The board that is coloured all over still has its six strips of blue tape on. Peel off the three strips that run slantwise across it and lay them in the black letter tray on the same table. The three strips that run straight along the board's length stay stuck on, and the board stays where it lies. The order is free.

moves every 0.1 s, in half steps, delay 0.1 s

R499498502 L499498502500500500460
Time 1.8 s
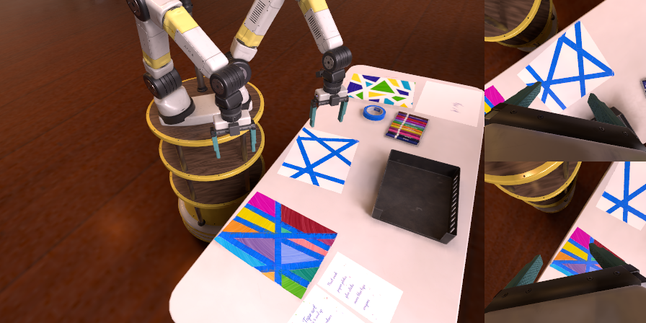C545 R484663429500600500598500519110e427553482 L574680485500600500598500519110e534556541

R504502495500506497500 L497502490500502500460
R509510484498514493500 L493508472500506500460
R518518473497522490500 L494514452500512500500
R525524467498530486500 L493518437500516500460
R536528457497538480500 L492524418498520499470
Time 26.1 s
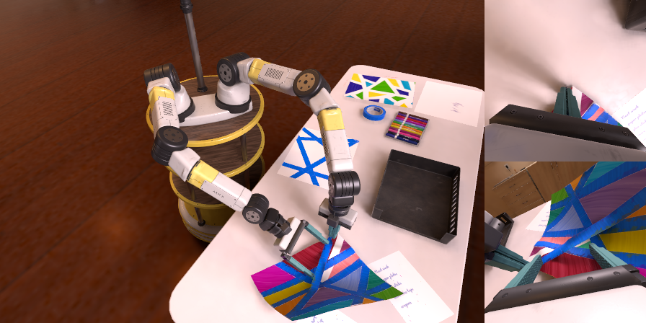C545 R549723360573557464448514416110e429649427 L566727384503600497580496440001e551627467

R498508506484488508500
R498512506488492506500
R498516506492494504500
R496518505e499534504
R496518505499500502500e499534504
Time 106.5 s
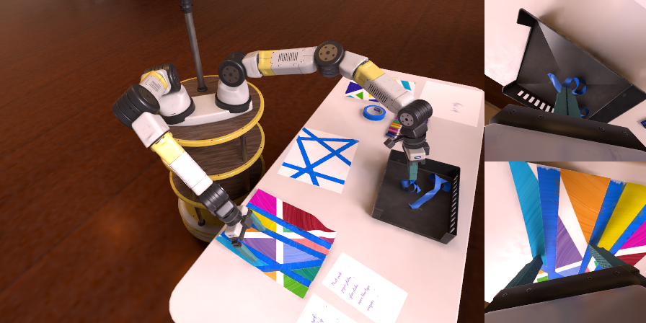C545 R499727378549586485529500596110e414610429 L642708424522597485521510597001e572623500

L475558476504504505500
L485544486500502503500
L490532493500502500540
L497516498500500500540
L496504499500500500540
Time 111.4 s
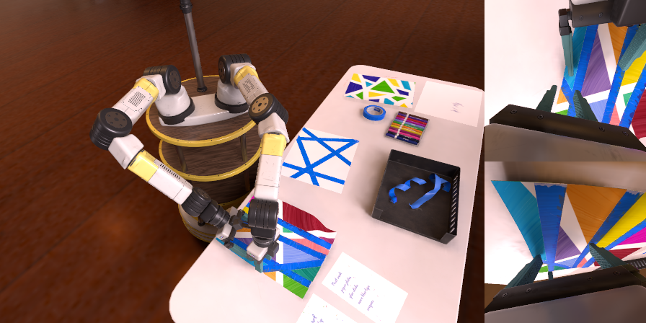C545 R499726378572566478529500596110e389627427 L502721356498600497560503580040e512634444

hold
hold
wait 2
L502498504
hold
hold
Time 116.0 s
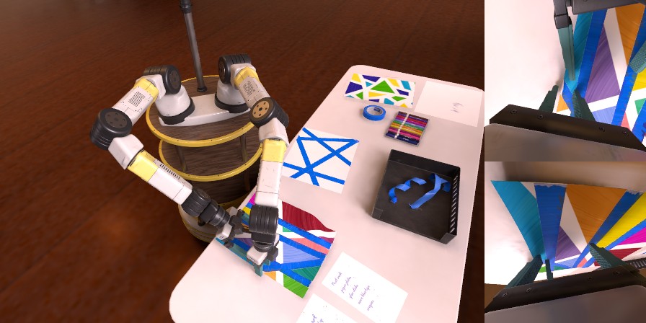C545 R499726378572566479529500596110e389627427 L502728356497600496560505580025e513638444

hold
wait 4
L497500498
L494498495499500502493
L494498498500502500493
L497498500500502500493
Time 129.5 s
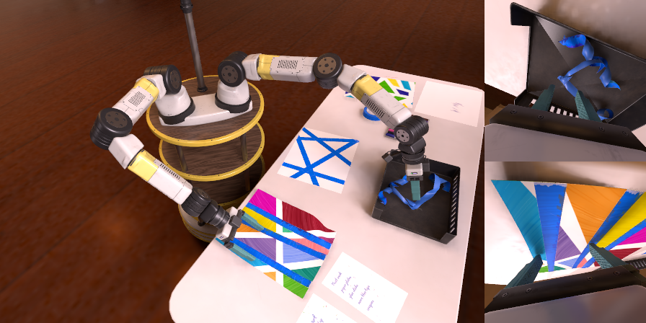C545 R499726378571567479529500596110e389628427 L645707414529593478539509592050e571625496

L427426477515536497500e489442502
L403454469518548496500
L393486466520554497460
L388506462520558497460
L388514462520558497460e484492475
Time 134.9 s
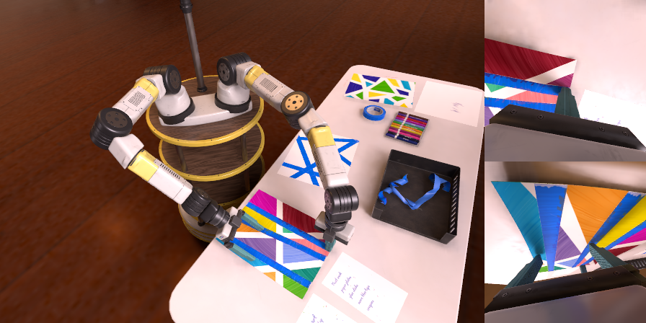C545 R499726378571566478529500596110e389627427 L560728372502600499579498439000e539642456

L506504499
hold
hold
L503496502
L502486501
L499474502
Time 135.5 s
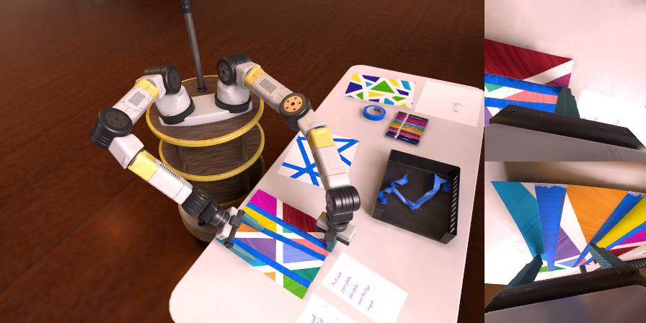C545 R499726378571567478529500596110e389627427 L561728372502600499579497439000e539641456

L495464504500500500540
L491452508500500500540
L486446512500500500540
L485448516500500500540e521464519
L481456515500500500540
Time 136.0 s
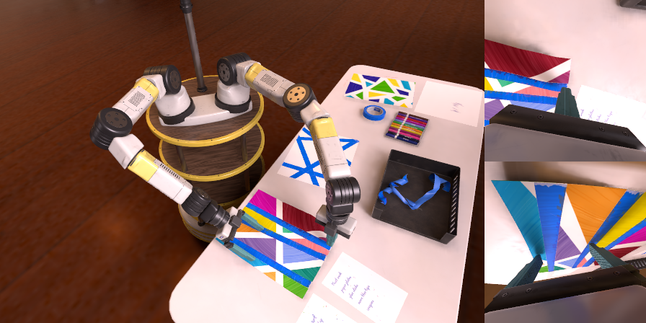C545 R499726378571567478529500596110e389627427 L559717373503600498579497439004e543631460

L482466514500500500540
L484474511500500500534
L492484507
hold
hold
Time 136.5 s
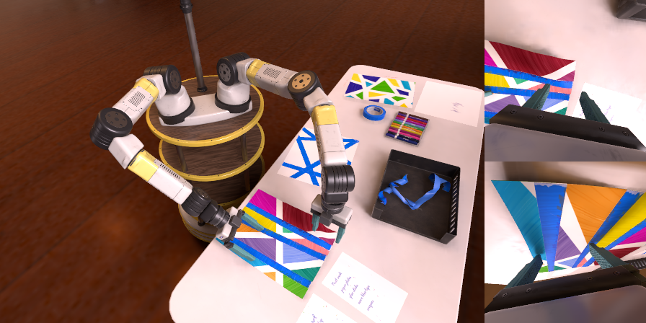C545 R499726378571567478529500596110e389627427 L556710375503600498580497439070e545626463

hold
R494508505 L498484503500500500540
R494494505 L499470504
R495474506 L497456510
R499450504 L492446517
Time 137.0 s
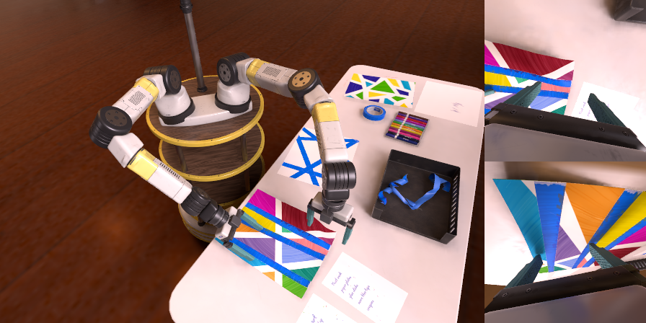C545 R498724378570568479529500596110e389624427 L556705376503600498579497439110e546622464

R495430506500500503500 L487430527
R488418509502500504500 L482422537e515452529
R476406515503500510500 L484426538
R465400519505500514500 L485436533
R457402523507498518500 L487448527
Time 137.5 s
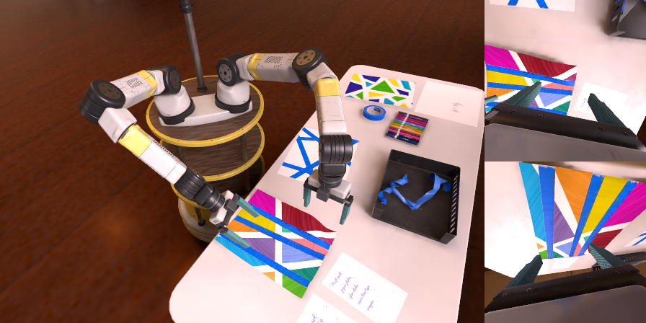C545 R493702381565573480529500596110e389600435 L552686384503600498579497439110e550608473

R453412525505500519500 L489462522
R457428523505500516500 L493480512
R464442520506500515500
R471456515506498512500
R480468513503498510500
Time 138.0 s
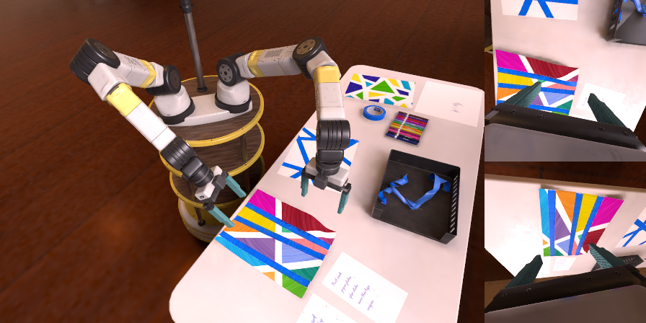C545 R483683386554583484529500596110e389580447 L551681387503600498580497439110e550604476

R487482507
hold
hold
hold
hold
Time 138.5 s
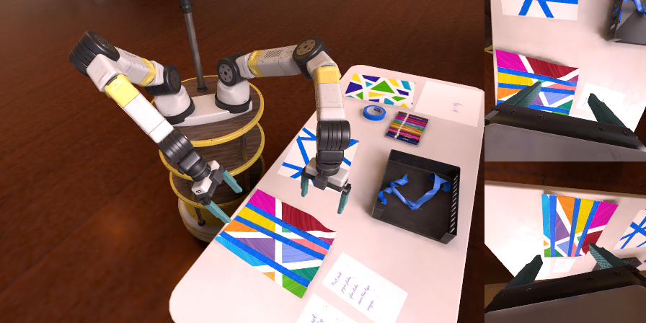C545 R481681387552584485529500596110e390578448 L551681386503600499580497439110e550604476

hold
hold
hold
hold
hold
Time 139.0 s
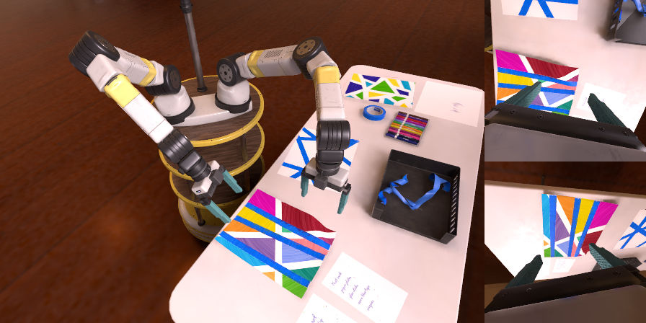C545 R481681387552584485529500596110e390578448 L551681387503600499580497439110e550604476

done
